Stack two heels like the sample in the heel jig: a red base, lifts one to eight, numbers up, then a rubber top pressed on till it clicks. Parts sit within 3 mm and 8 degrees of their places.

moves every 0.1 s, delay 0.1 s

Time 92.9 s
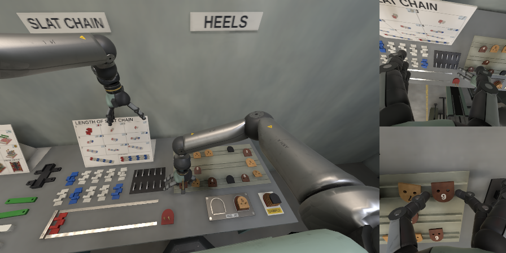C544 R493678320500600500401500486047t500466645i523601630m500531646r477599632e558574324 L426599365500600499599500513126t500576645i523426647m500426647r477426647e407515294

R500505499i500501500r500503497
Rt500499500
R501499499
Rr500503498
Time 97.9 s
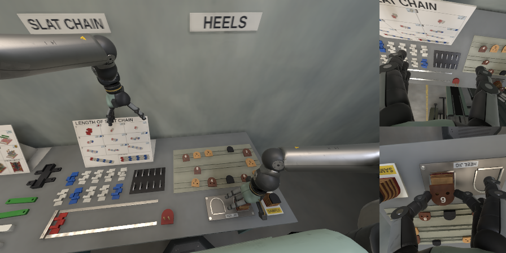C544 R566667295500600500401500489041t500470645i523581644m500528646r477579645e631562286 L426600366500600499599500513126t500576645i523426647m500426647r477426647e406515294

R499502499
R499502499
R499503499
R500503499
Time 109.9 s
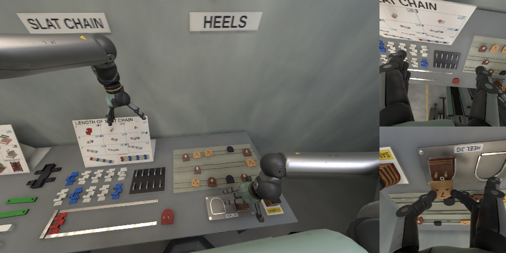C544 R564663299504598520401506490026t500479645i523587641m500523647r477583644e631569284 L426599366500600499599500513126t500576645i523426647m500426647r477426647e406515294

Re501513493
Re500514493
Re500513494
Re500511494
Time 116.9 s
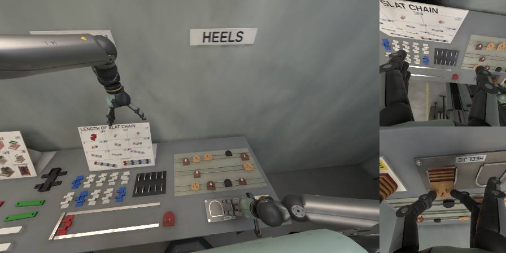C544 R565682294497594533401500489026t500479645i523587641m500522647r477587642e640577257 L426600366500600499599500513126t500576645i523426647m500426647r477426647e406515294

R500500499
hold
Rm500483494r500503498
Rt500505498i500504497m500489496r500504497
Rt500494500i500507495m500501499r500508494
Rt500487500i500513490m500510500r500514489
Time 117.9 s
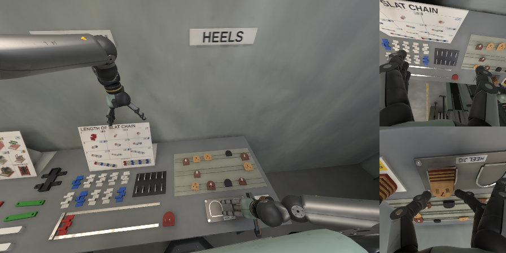C544 R565682294497594533401500489047t500467645i523599632m500532646r477597634e640577257 L426600366500600499599500513126t500576645i523426647m500426647r477426647e406515294

hold
hold
hold
R499499499
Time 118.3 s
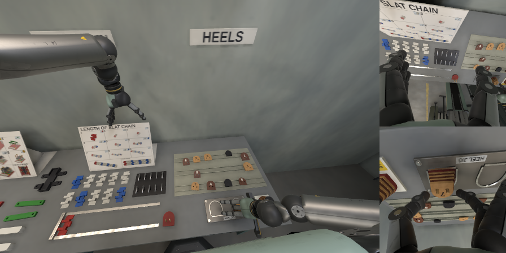C544 R565682294497594533401500489051t500465645i523603629m500533646r477602630e640577257 L426600366500600499599500513126t500576645i523426647m500426647r477426647e406515294

R499498499499501500500
R499494504497501500500
R501490511495500500500
R508491525492500499500
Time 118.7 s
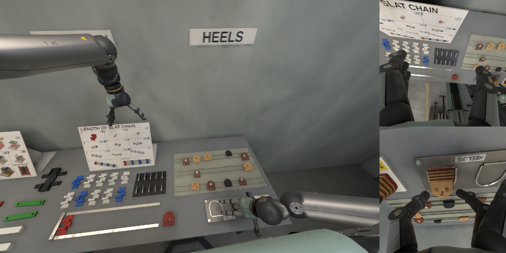C544 R565681295497595532401500490051t500465645i523603629m500534646r477602629e639578258 L426600366500600499599500513126t500576645i523426647m500426647r477426647e406515295

R516495538489501499500
R522500546488502499500
R524504549488502499500
R523506546489501499500
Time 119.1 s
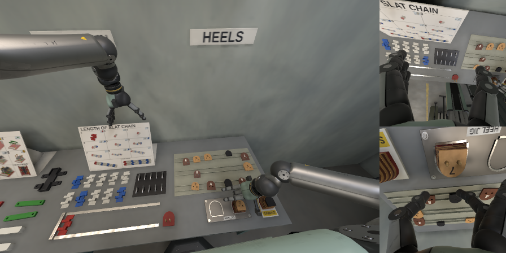C544 R571679310498598518400499491051t500465645i523603629m500534646r477602629e636581266 L426600366500600499599500513126t500576645i523426647m500426647r477426647e406515294

R521506542491501499500
R514507529492501499500
R507507516493500499500
R502504505
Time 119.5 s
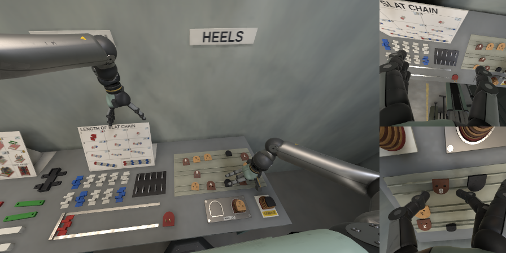C544 R580682327498600503400498493051t500465645i523603629m500534646r477602629e630587275 L426600365500600499599500513126t500576645i523426647m500426647r477426647e406515294

R500500501
hold
R499499498500501500500
hold
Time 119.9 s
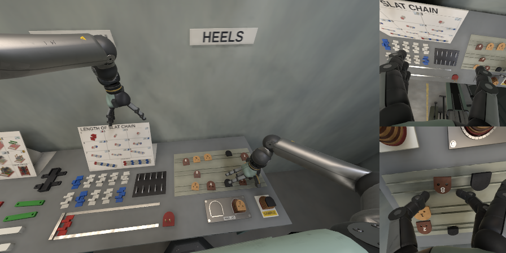C544 R581683328499600500400499492051t500465645i523603629m500534646r477602629e628588277 L426600365500600499599500513126t500576645i523426647m500426647r477426647e406515294

hold
R500505500
R500511500500499499500
R499516500
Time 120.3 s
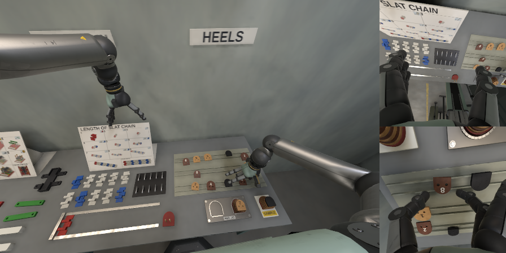C544 R581684328498600500400498493051t500465645i523603629m500534646r477602629e628589277 L426600365500600499599500513126t500576645i523426647m500426647r477426647e406515294

R498517500
R499514500
R500509499
R500504499
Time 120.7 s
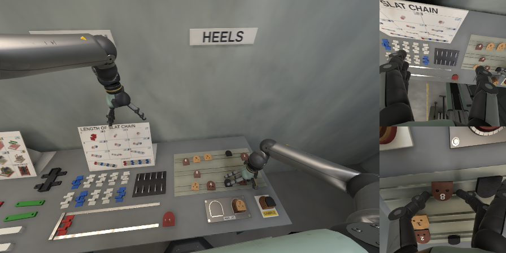C544 R581692329499600499400499492051t500465645i523603629m500534646r477602629e626592277 L426600365500600499599500513126t500576645i523426647m500426647r477426647e406515294

hold
R499499499
hold
Rt500501500m500499500
Rt500505500m500495500
hold
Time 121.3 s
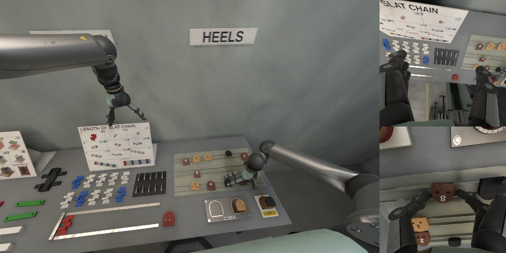C544 R581693329499600500400499492051t500465645i523603629m500533646r477602629e626593277 L426600365500600499599500513126t500576645i523426647m500426647r477426647e406515294

hold
Rt500505500m500496500
Rm500496500
Rt500501500m500499500
Rt500505499i500499501m500491498r500499501
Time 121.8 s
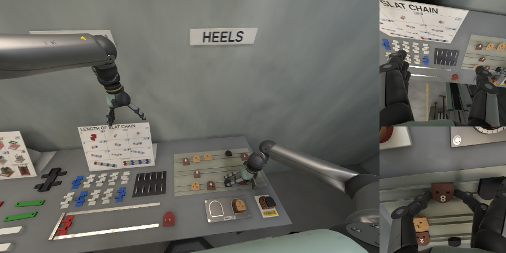C544 R581693329499600500400499492040t500471645i523603629m500529647r477602629e626593277 L426600365500600499599500513126t500576645i523426647m500426647r477426647e406515294

Rt500511497i500496504m500482495r500496503
Rt500516495i500492506m500475491r500493506
R499498499i500492506m500477492r500493505
R499492497t500517495i500494505m500476492r500494505
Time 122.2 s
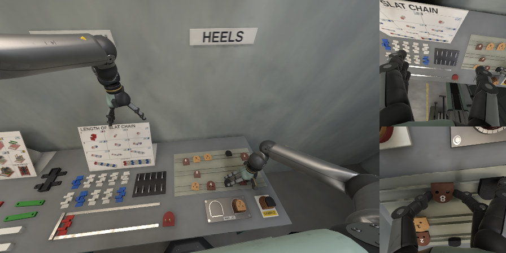C544 R581693329499600500400499492037t500471644i523597634m500526646r477598633e626593277 L426600365500600499599500513126t500576645i523426647m500426647r477426647e406515294

R497484494501499500500i500493504r500494505
R491478484500498500500i500493504r500493504
R485476472500497499500i500493504r500495504
R480479463500497499500i500493504r500495503e507488498
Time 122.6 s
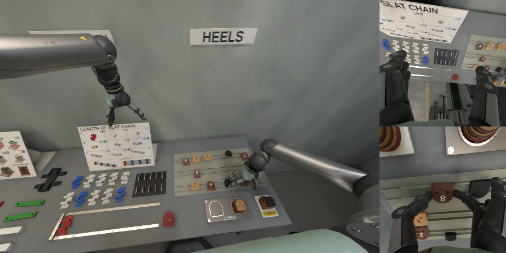C544 R578686324499600500400499490037t500472644i523588639m500526646r477589639e628590276 L426600365500600499599500513126t500576645i523426647m500426647r477426647e406515294

R477483458500498500500i500493504r500494503e506488500
R476486457500498500500i500493504r500496502e503491502
R477489459499498500500i500494503r500496502e500496504
R483493469499498500500r500496502e498500504
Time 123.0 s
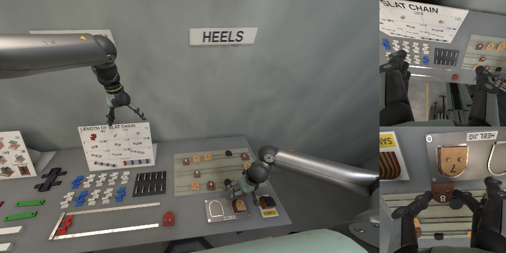C544 R569679307500600501401500486037t500472644i523581644m500526646r477584642e631585275 L426599366500600499599500513126t500576645i523426647m500426647r477426647e406515294

R489498480e498501504
R495500490
R498500496r500497501
hold
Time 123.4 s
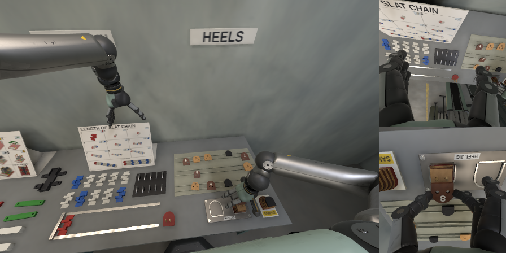C544 R565678300500600500401500485037t500472644i523578645m500526646r477580644e630585276 L426600366500600499599500513126t500576645i523426647m500426647r477426647e406515294

R499499499500499500500
hold
R500499499
R501500495
R501501491
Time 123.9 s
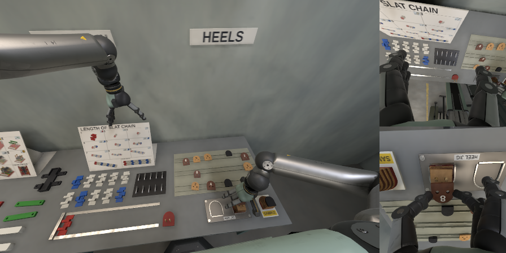C544 R565678300500600500401500484037t500472644i523578645m500526646r477578645e630585276 L426600366500600499599500513126t500576645i523426647m500426647r477426647e406515294

R501502488
R501502489499500500500
R501502493
R500502497
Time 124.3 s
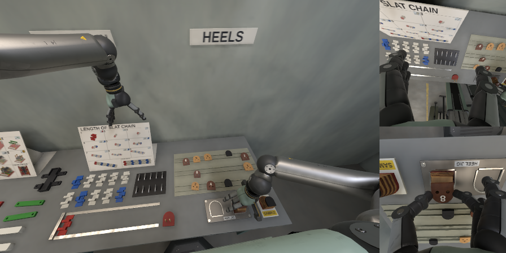C544 R565679296500600499401500484037t500472644i523578645m500526646r477578645e631585275 L426600366500600499599500513126t500576645i523426647m500426647r477426647e406515294

R500503499
R499503499
R499503499
R499504498
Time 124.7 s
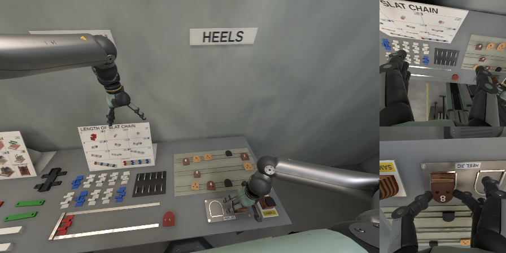C544 R566681295500600499401500484037t500472644i523578645m500526646r477578645e631585274 L426600366500600499599500513126t500576645i523426647m500426647r477426647e406515294

R500505498
R500504499
hold
hold
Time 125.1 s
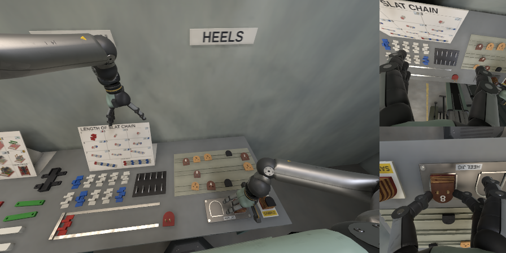C544 R566683295500600499401500484037t500472644i523578645m500526646r477578645e631586274 L426600366500600499599500513126t500576645i523426647m500426647r477426647e406515294

hold
Rt500508498m500488497
Rt500499500m500499500
Rm500501500
Rt500499500
hold
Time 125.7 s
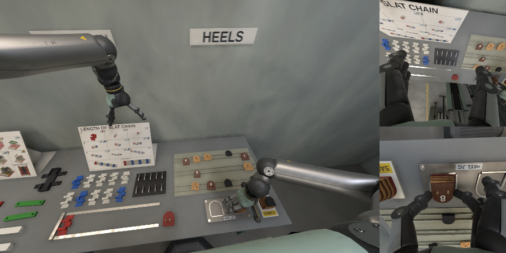C544 R566683295500600499401500484040t500470645i523578645m500528646r477578645e631586274 L426600366500600499599500513126t500576645i523426647m500426647r477426647e406515294

Rt500499500m500501500
Rt500496500m500504500
Rt500495500
Rt500496500i500502499r500502499
Ri500512493r500512494
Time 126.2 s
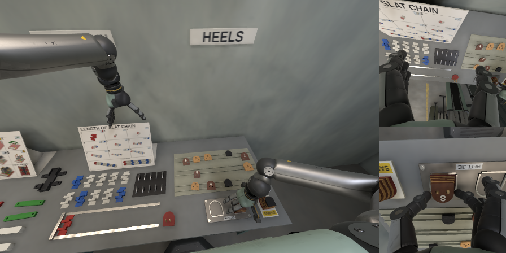C544 R566683295500600499401500484046t500467644i523578645m500531646r477578645e631586274 L426600366500600499599500513126t500576645i523426647m500426647r477426647e406515294

R499497501i500514492m500501500r500517490
R498493505i500514492r500516490
R496490514501501500500i500511492r500513491
R493491526500502500500i500510493r500509493
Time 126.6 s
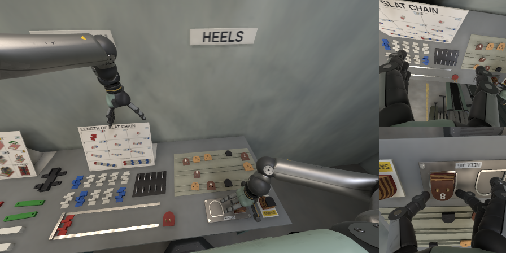C544 R565681297500600499401500484049t500465644i523591638m500532646r477593637e631586275 L426600366500600499599500513126t500576645i523426647m500426647r477426647e406515294

R490495537500502500500i500508494r500506495e487501525
R489500541e484496531
R489504542501501500500i500502498r500503497e481497530
R489506540501502500500e481499527
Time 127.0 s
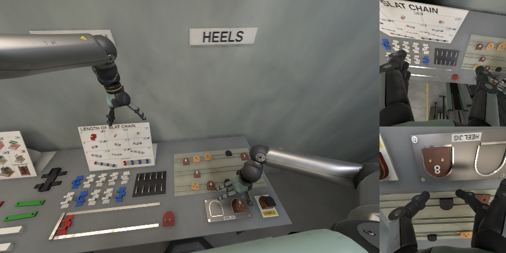C544 R562680311500600499401500487049t500465644i523602630m500533646r477600632e626585284 L426600366500600499599500513126t500576645i523426647m500426647r477426647e406515294

R492506530e484502520
R495506518500501500500i500503498r500504497e489503512
R497505508
R499502502i500502498r500502498
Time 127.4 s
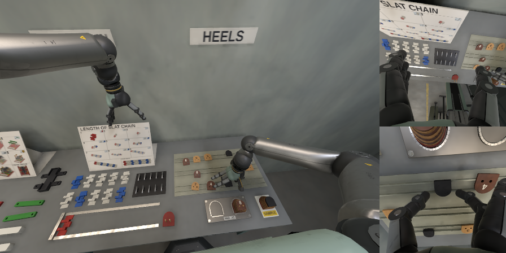C544 R559683324500600499401500489049t500465644i523600631m500533646r477601631e619586292 L426599365500600499599500513126t500576645i523426647m500426647r477426647e406515294

hold
hold
hold
R499504500
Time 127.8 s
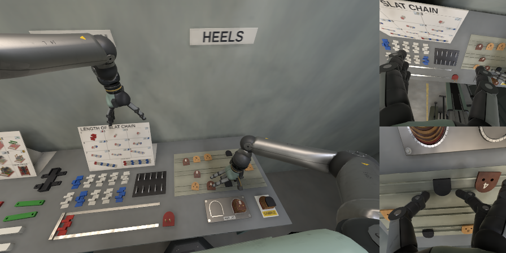C544 R559684326500600500401500489049t500465644i523603629m500533646r477603629e619586293 L426599365500600499599500513126t500576645i523426647m500426647r477426647e406515294

R500510500
R500514500
R499516500
R499514499
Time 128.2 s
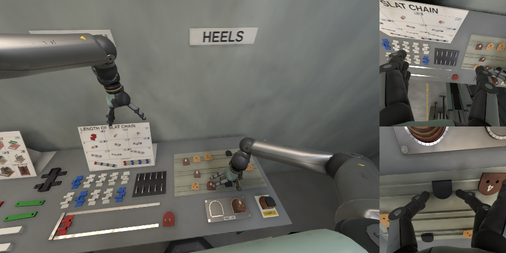C544 R559689326500600499401500489049t500465644i523603629m500533646r477603629e618588293 L426600365500600499599500513126t500576645i523426647m500426647r477426647e406515294

R500509499
R500504499
hold
hold
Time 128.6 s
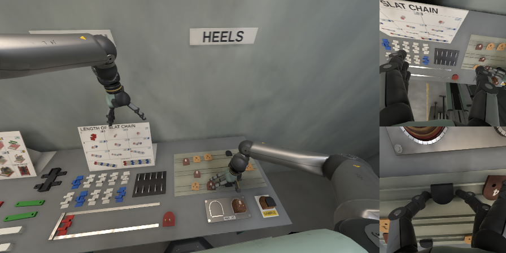C544 R559692326500600499401500489049t500465644i523603629m500533646r477603629e617590292 L426600365500600499599500513126t500576645i523426647m500426647r477426647e406515294

hold
Rt500503500m500497500
Rt500504500m500496500
Rm500496500
Rt500504500m500496500
Rt500504500m500496500
Rt500504500m500496500
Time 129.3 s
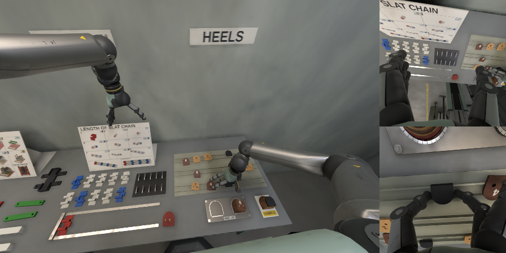C544 R559692326500600500401500489041t500469645i523603629m500528646r477603629e617590292 L426600365500600499599500513126t500576645i523426647m500426647r477426647e406515294

Rt500502500
Rt500508498i500496504m500487496r500496504
Rt500514496i500494505m500478493r500494505
Rt500516496i500494505m500476492r500494505
R500496498t500517495i500494505r500494505
R500490498i500494505m500477492r500494505
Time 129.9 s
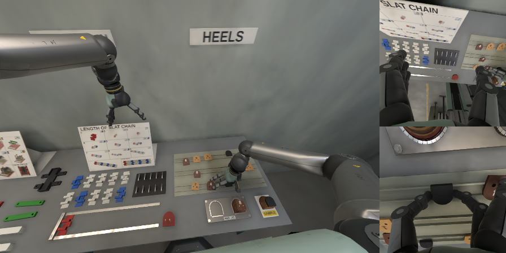C544 R559692326500600500401500489036t500471644i523598633m500525646r477598633e617590292 L426600365500600499599500513126t500576645i523426647m500426647r477426647e406515294

R501482492i500493505r500493505
R504477481i500494504r500494504
R507476470
R509479462i500495503r500495503
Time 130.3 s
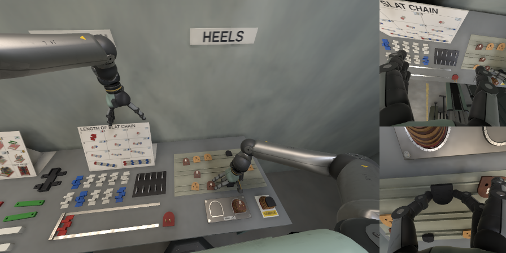C544 R559686322500600500401500489036t500472644i523590639m500525646r477590639e620587290 L426600365500600499599500513126t500576645i523426647m500426647r477426647e406515294

R510483458
R510487458i500495503r500495503
R508491465
R505496475
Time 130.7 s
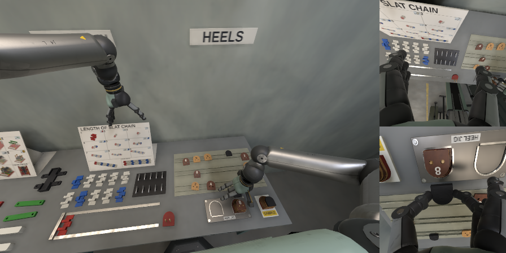C544 R563678306500600500401500489036t500472644i523586642m500525646r477586642e628581282 L426599365500600499599500513126t500576645i523426647m500426647r477426647e406515294

R502499487i500498501r500498501
R500500494499499500500
hold
Ri500498501r500498501
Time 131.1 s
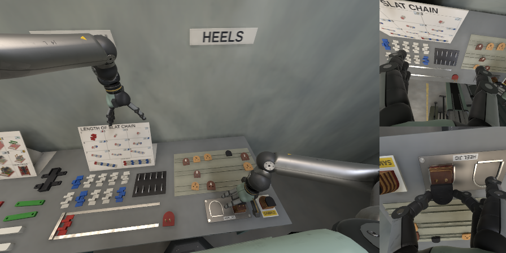C544 R565677299500600499401500488036t500472644i523583643m500525646r477583643e631580279 L426600366500600499599500513126t500576645i523426647m500426647r477426647e406515294

hold
R500500497
R500501492
R501502489
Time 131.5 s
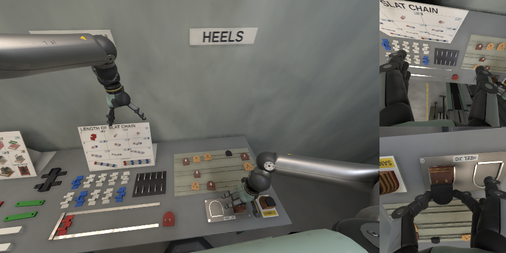C544 R565678298500600499401499488036t500472644i523582644m500525646r477582644e631580279 L426600366500600499599500513126t500576645i523426647m500426647r477426647e406515294

R501503489501501499500
R501503491
R500502495
R499502498
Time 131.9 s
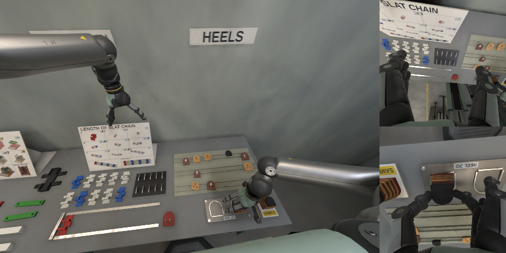C544 R566679294500600500401500489036t500472644i523582644m500526646r477582644e631580277 L426599366500600499599500513126t500576645i523426647m500426647r477426647e406515294

R499503499
R499503499
R500503499
hold
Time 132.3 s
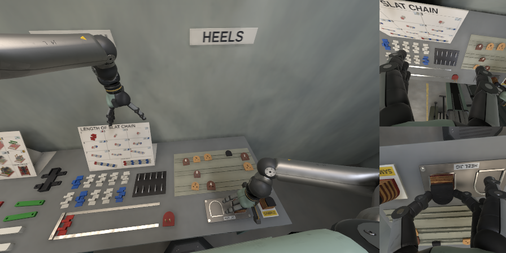C544 R565681294500600500401500489036t500472644i523582644m500526646r477582644e631581277 L426600366500600499599500513126t500576645i523426647m500426647r477426647e406515294

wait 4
Rt500508498m500488497
Rt500499500m500499500
Rm500501500
hold
Rt500499500
R499500499m500501500
Rt500497500m500502500
Rt500497500m500503500
Rm500502500
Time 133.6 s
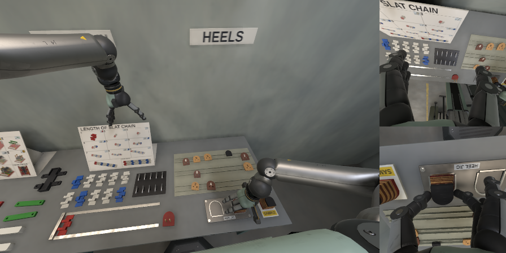C544 R566681294500600500401500489043t500468645i523582644m500529646r477582644e631581277 L426600366500600499599500513126t500576645i523426647m500426647r477426647e406515294

Rt500499500i500509494r500509494
R500497499i500513492m500501500r500513492
R500493498i500513491r500516489
R500490498i500513491r500513491
R499489498i500509493r500509493
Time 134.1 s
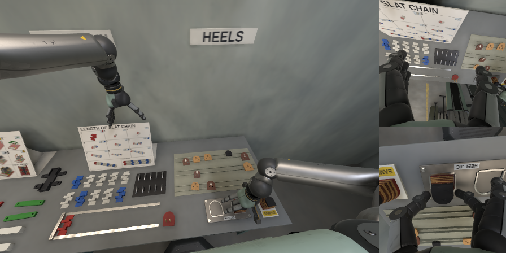C544 R566680294500600500401500489046t500467644i523592637m500531646r477593637e632581277 L426600366500600499599500513126t500576645i523426647m500426647r477426647e406515294

R499492499i500507495
R500496499r500502498
Rr500501499
R499499499
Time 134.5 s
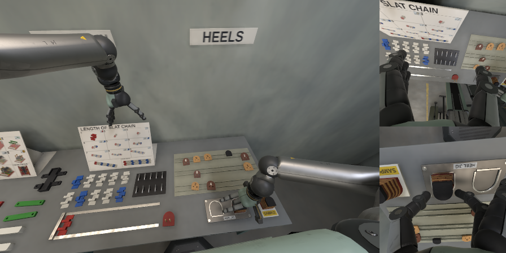C544 R566677294500600500401500489046t500467644i523601631m500531646r477602630e632579277 L426600366500600499599500513126t500576645i523426647m500426647r477426647e406515294

Ri500501499r500503498
Rt500503500m500497500r500502498
Rt500506500m500494500
Rt500510500m500490500
